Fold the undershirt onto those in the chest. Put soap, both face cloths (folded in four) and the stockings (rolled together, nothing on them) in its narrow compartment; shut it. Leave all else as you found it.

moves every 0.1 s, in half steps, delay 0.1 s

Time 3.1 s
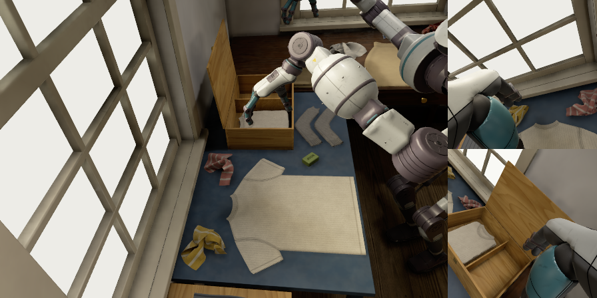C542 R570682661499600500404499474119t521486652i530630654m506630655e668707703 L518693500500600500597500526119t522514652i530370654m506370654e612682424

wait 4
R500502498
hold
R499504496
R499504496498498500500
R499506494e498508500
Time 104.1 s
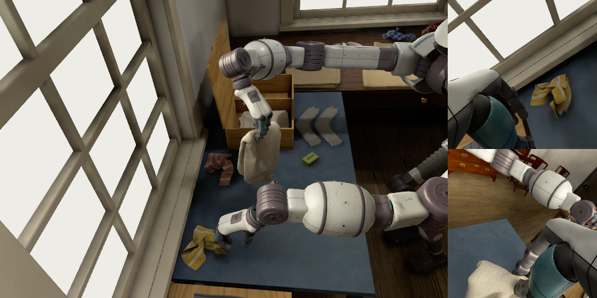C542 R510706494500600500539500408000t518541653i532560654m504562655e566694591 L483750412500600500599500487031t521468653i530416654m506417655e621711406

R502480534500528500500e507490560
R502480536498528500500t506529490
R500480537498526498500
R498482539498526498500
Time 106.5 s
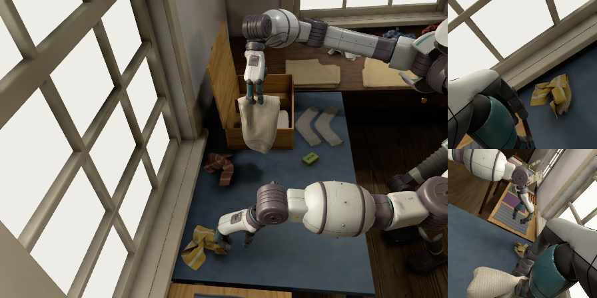C542 R510694525498600495470495405000t517541653i532559654m504563656e577691633 L483750412500600500599500487031t521468653i530416654m506417655e621711406

hold
hold
hold
hold
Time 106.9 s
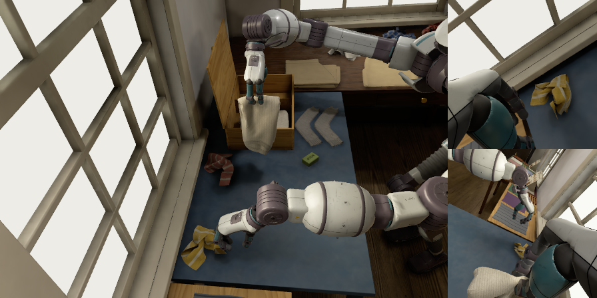C542 R510694525498600495470495405000t517541653i532559654m504563656e577691633 L483750412500600500599500487031t521468653i530416654m506417655e621711406

hold
hold
hold
hold
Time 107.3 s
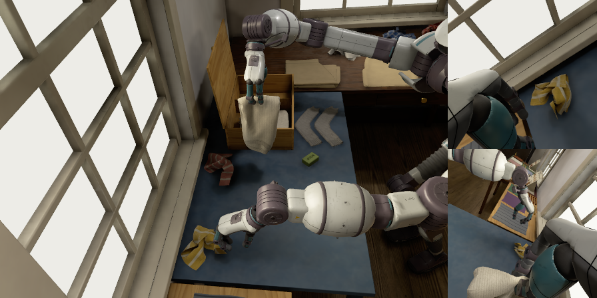C542 R510694525498600495470495405000t517541653i532559654m504563656e577691633 L483750412500600500599500487031t521468653i530416654m506417655e621711406

hold
hold
hold
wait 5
R501498512498506500500
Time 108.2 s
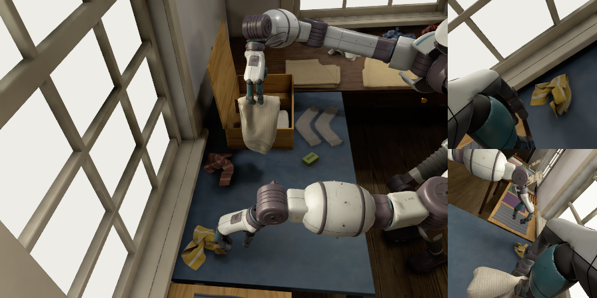C542 R510694525498600495470495405000t517541653i532559654m504563656e577691633 L483750412500600500599500487031t521468653i530416654m506417655e621711406

R500498529498512500500
R498496548498522500500
R497496560498528500500
R496494564496530501500e531498559
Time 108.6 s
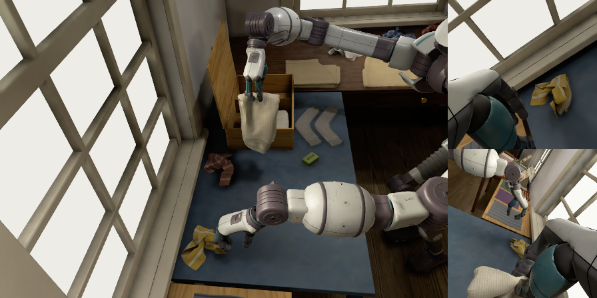C542 R510693531498600494460494408000t517541653i532559654m504563656e579691638 L483750412500600500599500487031t521468653i530416654m506417655e621711406

R493496563497530503500e533500558
R493496561497530503500e532496552
R495500561498530502500
R495498561498530502500
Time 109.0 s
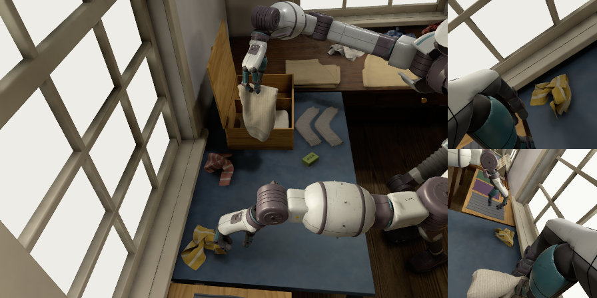C542 R509693543495600492442491419000t517541653i532559654m504563656e586691649 L483750412500600500599500487031t521468653i530416654m506417655e621711406

R495498561497530503500
R493498559497530503500
R495498559498530502500
R494498557499530504500e531494536
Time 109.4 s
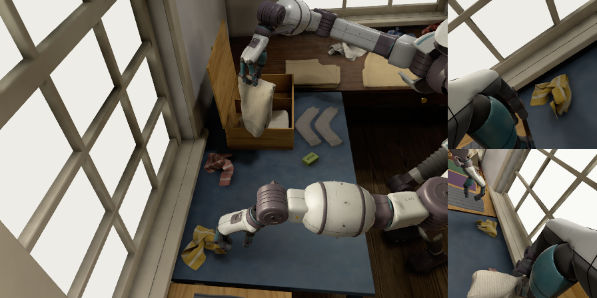C542 R508692555491599491427488433000t516541653i532559654m504563656e592692658 L483750412500600500599500487031t521468653i530416654m506417655e621711406

R494500555499530504500
R494500555499530504500
R494500555498530502500
R493500553499530504500
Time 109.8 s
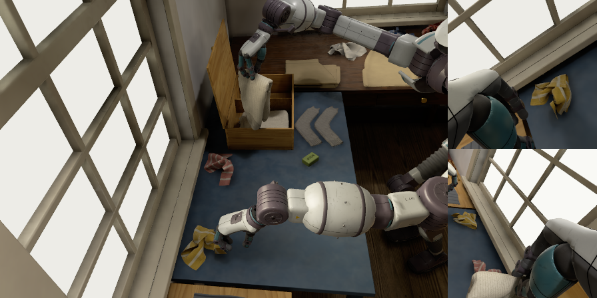C542 R506692568487599492413485452000t516541653i532559654m504563656e599692666 L483750412500600500599500487031t521468653i530416654m506417655e621711406

R491502551499530504500
R492502549499530504500
R493502551499530504500
R491504551501530504500e521500520
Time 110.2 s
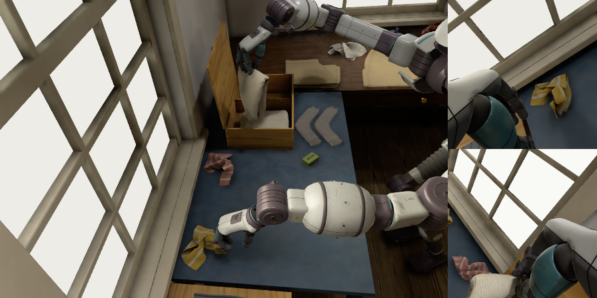C542 R504693577483598494407482469000t516541653i532559654m504563656e602693670 L483750412500600500599500487031t521468653i530416654m506417655e621711406

R490504549501530504500e518498516
R490506549501530506500e513500512
R490506547501530506500e516502515
R488510546501530506500
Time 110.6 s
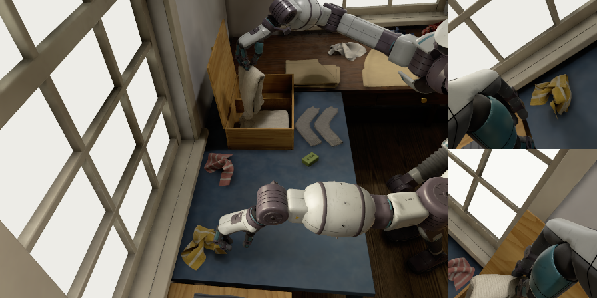C542 R502694588479598497403479489000t516541653i532559654m504563656e606693673 L483750412500600500599500487031t521468653i530416654m506417655e621711406

R488512546501528506500
R488526538501524506500
R490536531501520506500
R492538520501514506500
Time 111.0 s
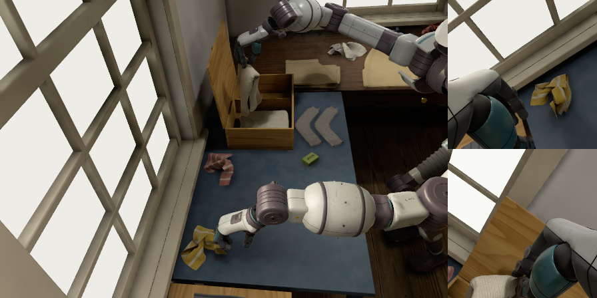C542 R500697596475597502403475507000t516541653i532559654m504564656e608694675 L483750412500600500599500487031t521468653i530416654m506417655e621711406

R495528513501510504500
R497514507
hold
hold
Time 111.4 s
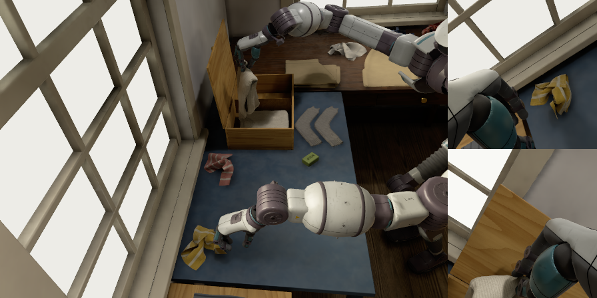C542 R499702599473596503405473512000t516541653i532559654m504564656e609697677 L483750412500600500599500487031t521468653i530416654m506417655e621711406

hold
hold
R500500500
hold
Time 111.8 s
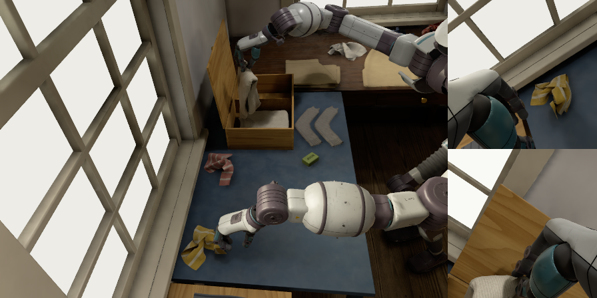C542 R499702599473596504405473512000t516541653i532559654m504564656e609697677 L483750412500600500599500487031t521468653i530416654m506417655e621711406

hold
hold
hold
hold
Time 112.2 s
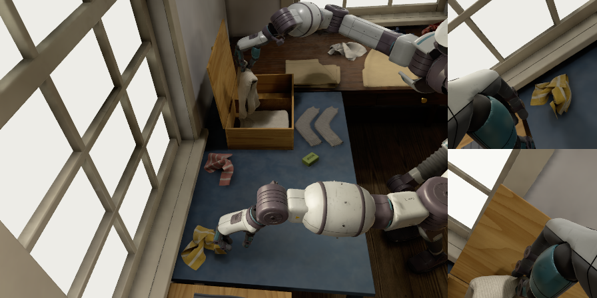C542 R499702599473596504405473512000t516541653i532559654m504564656e609697677 L483750412500600500599500487031t521468653i530416654m506417655e621711406

hold
hold
hold
hold
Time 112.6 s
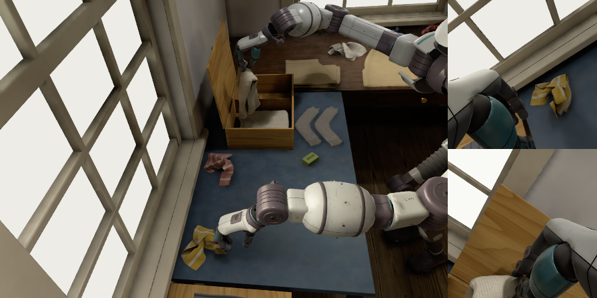C542 R499702599473596504405473512000t516541653i532559654m504564656e609697677 L483750412500600500599500487031t521468653i530416654m506417655e621711406

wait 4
R500500500500504502500
R500500500500508502500
R498502498501510504500
R496502499501512506500
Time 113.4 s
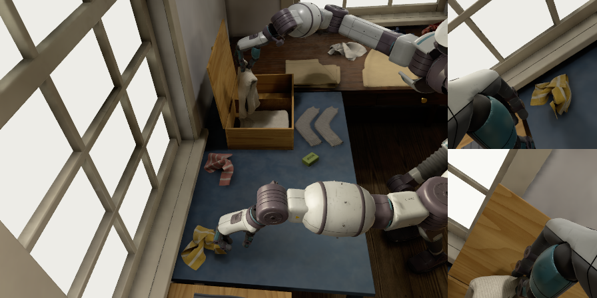C542 R499702599472596504405472515000t516541653i532559654m504564656e609697676 L483750412500600500599500487031t521468653i530416654m506417655e621711406

R494504499501516506500
R490504500501518506500
R487506499504520507500
R485508499504518507500
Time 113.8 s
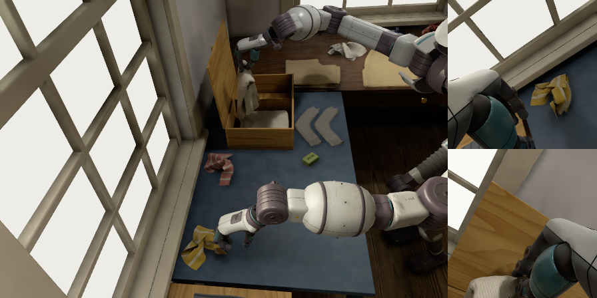C542 R497703599469595508409468525000t515541653i532558654m504564656e607697675 L483750412500600500599500487031t521468653i530416654m506417655e621711406

R484510500504518507500e482494482
R482512502504518507500e482494482
R482512500504518509500e482496482
R480514500504518509500
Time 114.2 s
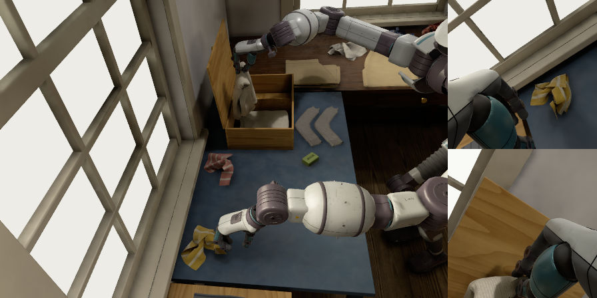C542 R493706599465592515415462537000t515541653i532558654m504564656e602696670 L483750412500600500599500487031t521468653i530416654m506417655e621711406

R478516501506518509500
R477518499506518509500
R474526502506518509500
R471532500506516509500
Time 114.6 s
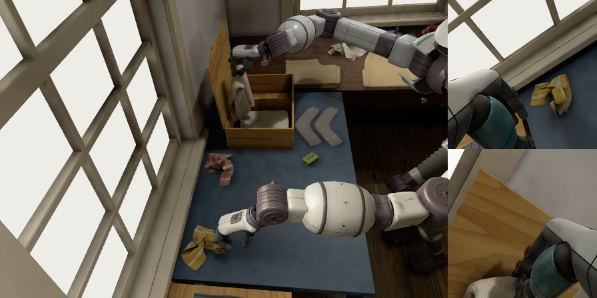C542 R489708600462590522422456545000t515541653i532558654m504564656e599697667 L483750412500600500599500487031t521468653i530416654m506417655e621711406

R474536502506512507500
R478532503504510507500
R484524502503508505500
R490518500
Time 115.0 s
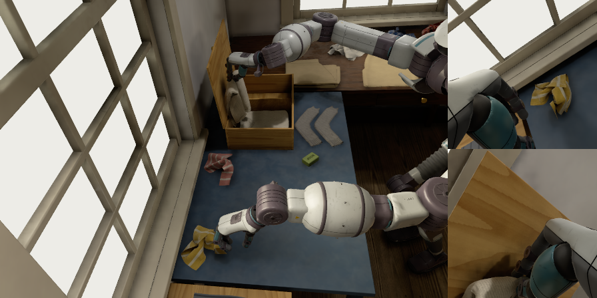C542 R484715601460587528428451550000t515542653i532558654m504564657e595699663 L483750412500600500599500487031t521468653i530416654m506417655e621711406

R494508499502502502500
hold
hold
hold
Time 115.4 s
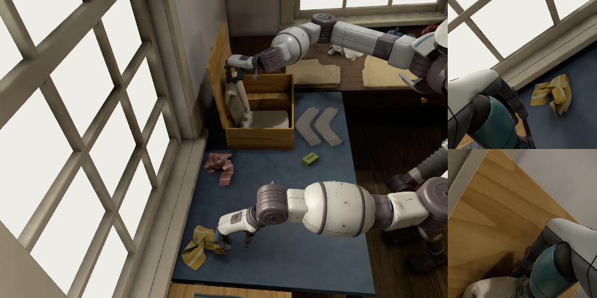C542 R482717601459587529429450550000t515542653i532558654m504564657e594700662 L483750412500600500599500487031t521468653i530416654m506417655e621711406

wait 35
R502510500
R504520499e503500503
R508536498
R512542497
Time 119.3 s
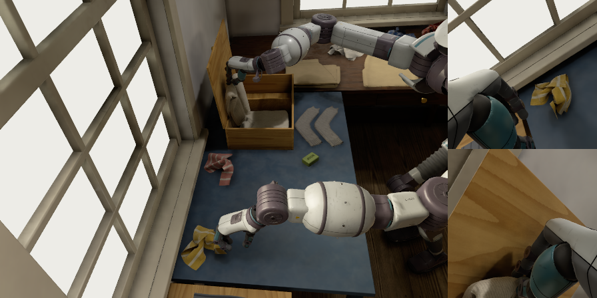C542 R483719600459587529429450550000t515542653i532558654m504564657e594701662 L483750412500600500599500487031t521468653i530416654m506417655e621711406

R518548498498500498500
R522544497
R528538498497500497500
R534536495496500493500
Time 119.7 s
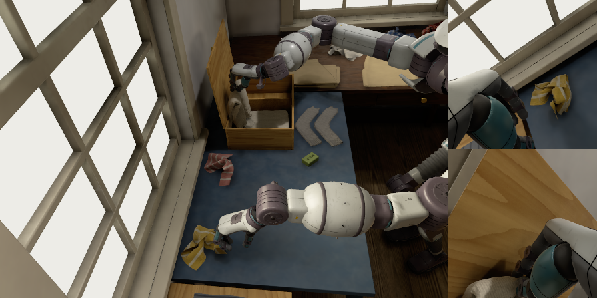C542 R486728600460587528429451550000t515542653i532558654m504564657e595704664 L483750412500600500599500487031t521468653i530416654m506417655e621711406

R536532496494502491500e511504514
R538532496494502491500e511500512
R538532498494500491500
R538530496494500491500
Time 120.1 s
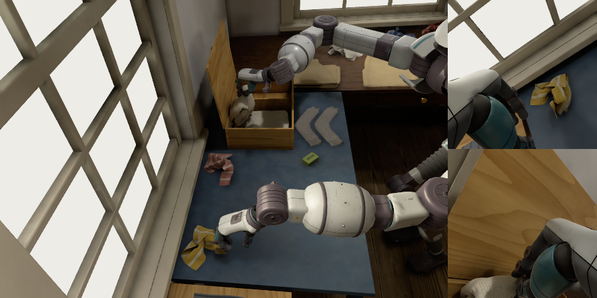C542 R494735599464590525427456552000t515541653i532558653m504564657e597705666 L483750412500600500599500487031t521468653i530416654m506417655e621711406

R538534498493500489500
R536528496493498489500
R538528498493496489500
R540528495493496489500
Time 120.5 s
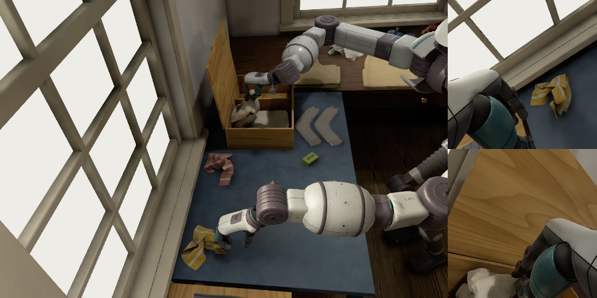C542 R502741598470593521423464553000t515541653i532558653m504564656e600707669 L483750412500600500599500487031t521468653i530416654m506417655e621711406

R540528497491496488500
R538526498491496488500
R538528498491496488500e518498516
R538530496493494485500
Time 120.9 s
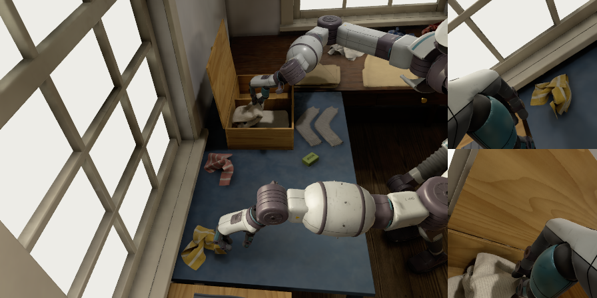C542 R510747597477596515419472552000t515541653i532558653m504564656e604709673 L483750412500600500599500487031t521468653i530416654m506417655e621711406

R538528498491496486500
R536528496490496484500
R534528498490496484500
R533528499490496484500
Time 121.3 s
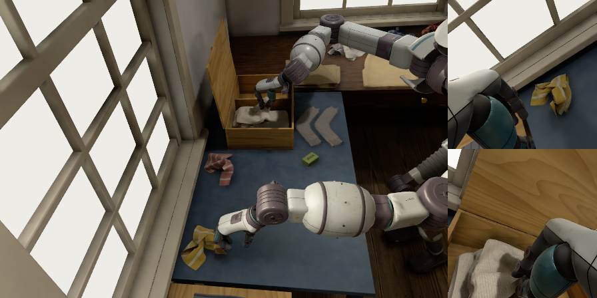C542 R519754595487599507415485550000t515541653i532558653m504564656e608709677 L483750412500600500599500487031t521468653i530416654m506417655e621711406

R532526497490498484500
R528526498490498484500
R522520499493498485500
R515514501495500489500
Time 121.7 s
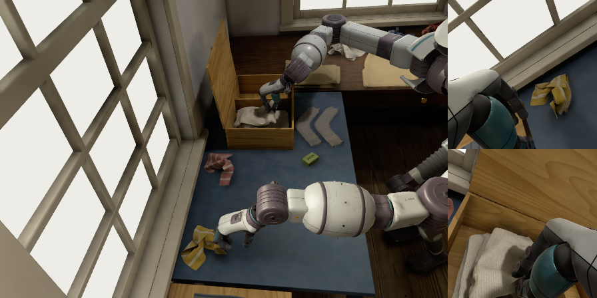C542 R524759595496600502413496549000t515541653i531558653m504564656e611710678 L483750412500600500599500487031t521468653i530416654m506417655e621711406

R508506498497500495500
hold
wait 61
R502500500500500498500
R504502499499500496500
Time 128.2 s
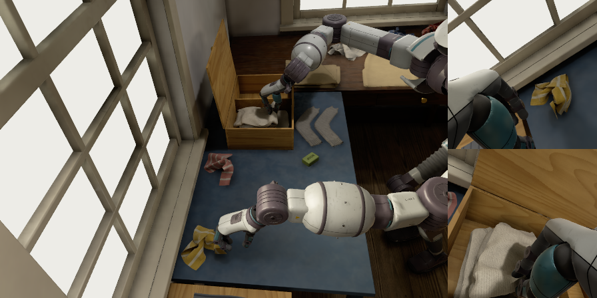C542 R526760595500600500413500549000t516541653i531558653m504564656e612710679 L483750412500600500599500487031t521468653i530416654m506417655e621711406

R506504499497498495500
R510508498496498493500
R514510499496498491500
R516512497494496491500
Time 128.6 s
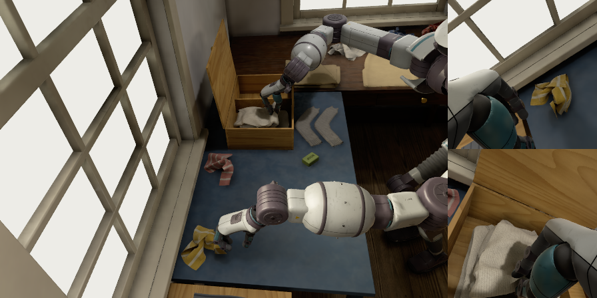C542 R527761594503600498412503548000t516541653i531558653m504564656e612711680 L483750412500600500599500487031t521468653i530416654m506417655e621711406

R514510497493496489500
R516510497493496489500
R514510497495496489500
R514512497495496489500
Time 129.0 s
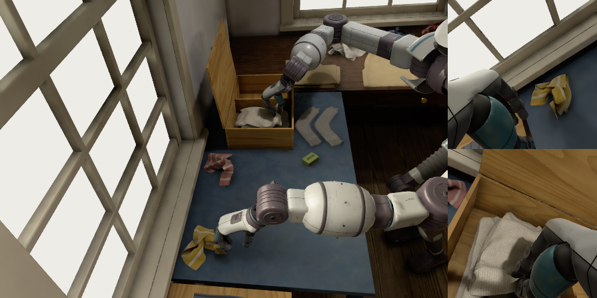C542 R530763593510599495412511546000t516541653i531558653m504564656e613711680 L483750412500600500599500487031t521468653i530416654m506417655e621711406

R514510497493498489500
R514510499493498489500
R514510499495496489500
R514512499495496489500e505494505
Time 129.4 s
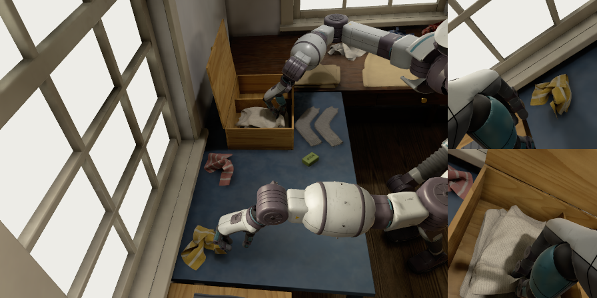C542 R533766593517598491412519543000t516541653i531558653m504563656e614711681 L483750412500600500599500487031t521468653i530416654m506417655e621711406

R514512497495496489500
R514510497493496489500
R514510497495496489500
R514512499495496489500
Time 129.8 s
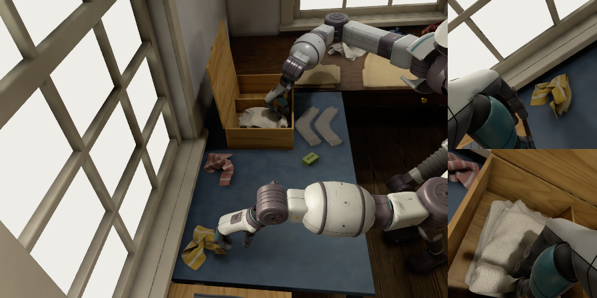C542 R537768592525596489412527539000t516541653i531558653m504563656e615711682 L483750412500600500599500487031t521468653i530416654m506417655e621711406

R514512497495496489500
R512510497496496491500
R510508498496496493500
R506506499
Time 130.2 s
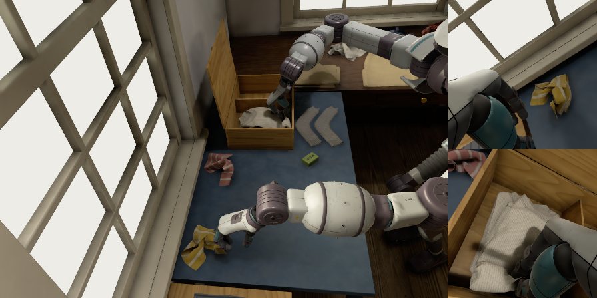C542 R539770591532594487413534536000t516541653i531558653m504563656e615711682 L483750412500600500599500487031t521468653i530416654m506417655e621711406

R506506499499498496500
hold
hold
hold
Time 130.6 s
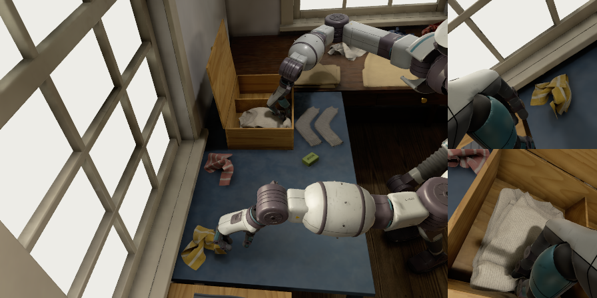C542 R541771591534593487414537534000t516541653i531558653m504563656e615711682 L483750412500600500599500487031t521468653i530416654m506417655e621711406

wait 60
R499506504
R497512507500502498500
R496518511500504498500
R497520513500506500500
R497520513
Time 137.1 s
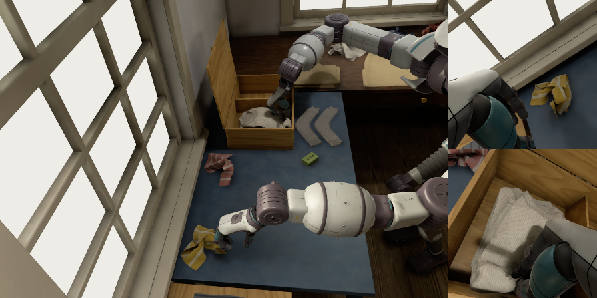C542 R540772592535593486414537535000t516540654i531557653m504562655e615712682 L483750412500600500599500487031t521468653i530416654m506417655e621711406

R497522513
R498522511500502498500
hold
Rt507532489
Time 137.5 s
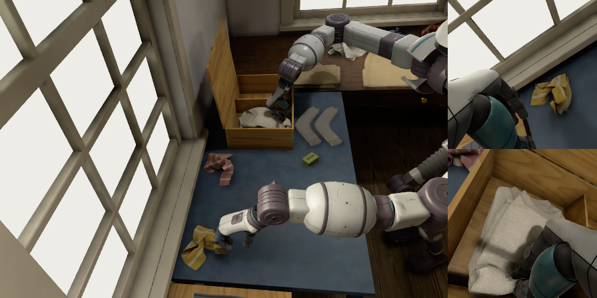C542 R540773593534593485414537536000t517539654i531556653m505559654e616712682 L484750412500600500599500487031t521468653i530416654m506417655e621711406

hold
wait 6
R498518509t507531489i497488494m502493496
R496520511t506522493i498500499m501501498
R494520511t504506498i498513502m500515502
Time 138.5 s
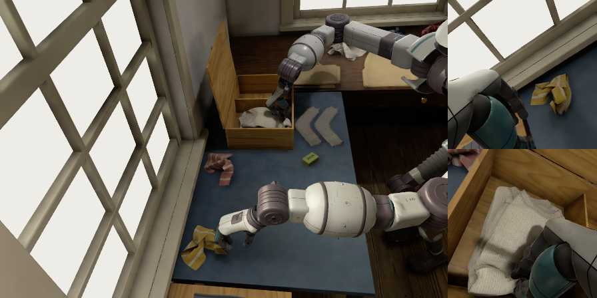C542 R539773593534593485415537537000t518538654i533555653m506559654e616712682 L483750412500600500599500487031t521468653i530416654m506417655e621711406

R492518508t503496499i497523502m499521501
R492520508t503495500i499522502m500519502
R490520508t502494499i498522501m500521503
R490520508t502496500i498527503m500527506
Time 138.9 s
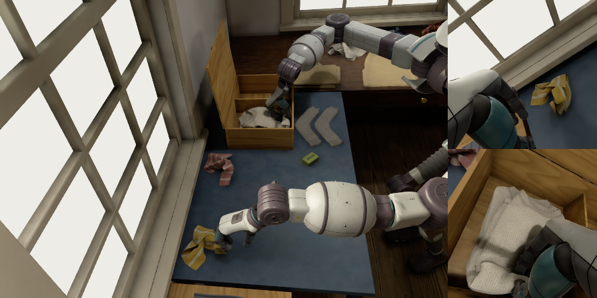C542 R539773594534593485415537537010t521534653i530565651m506565649e616712682 L484749412500600500599500487031t521468653i530416654m506417655e621711406

R490520508i498528504m500529507
R490522508t501500501i499528505m500530508
R488524509t499502500i500527504m500529507
Rt499502500i500526505m500529507
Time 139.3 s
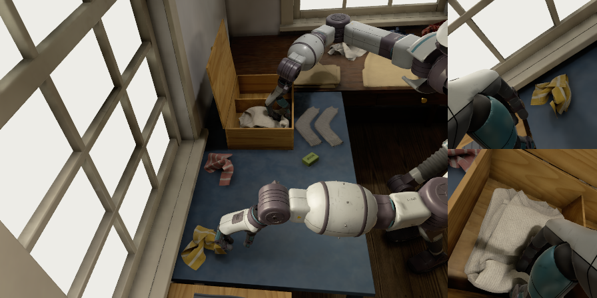C542 R538772594533593485414536537023t522532653i529576651m506575650e616712682 L484749412500600500599500487031t521468653i530416654m506417655e621711406

R490528508i500526505m499528508
Rt500505499i501514504m500513505
R492532508t500509498i501506502m500505503
Rt501513497i501502501m500502502
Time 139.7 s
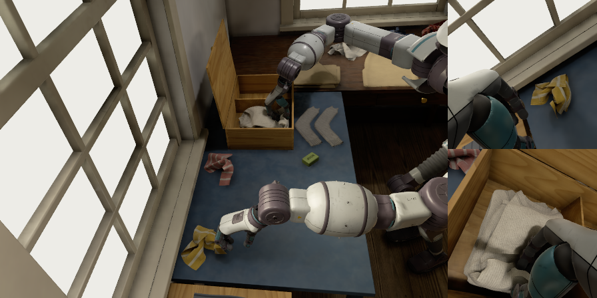C542 R538771594533593486414536537022t522535653i529579652m506578651e616712682 L484749412500600500599500487031t521468653i530416654m506417655e621711406

Ri500503502
Rt501506499i500506503
Rt500501501i500509504
Rt500499501m499509505
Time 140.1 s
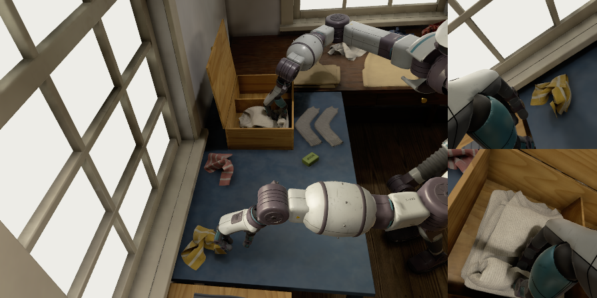C542 R537772595533593486414536537007t522544651i530573651m506572649e615712682 L483749412500600500599500487031t521468653i530416654m506417655e621711406

R500520502t500498501i500510503
R500510502499500496500m499508505
R500492502500500498500
R500472502500500500500m500507504
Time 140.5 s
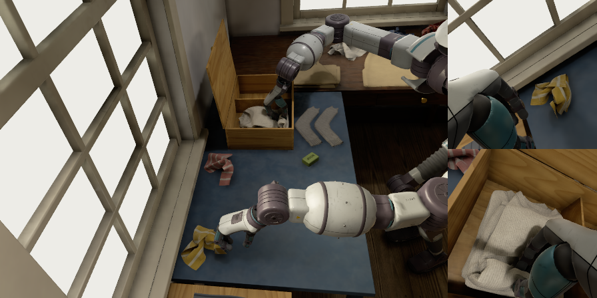C542 R537772595533593486414536537011t522542652i529575652m506573651e615712682 L483750412500600500599500487031t521468653i530416654m506417655e621711406

R500452500501500504500i500507502
R501436496504498509500t500499501e500478500
R502430491505494515500
R501432485506490519500t499493501i500498501m500502500
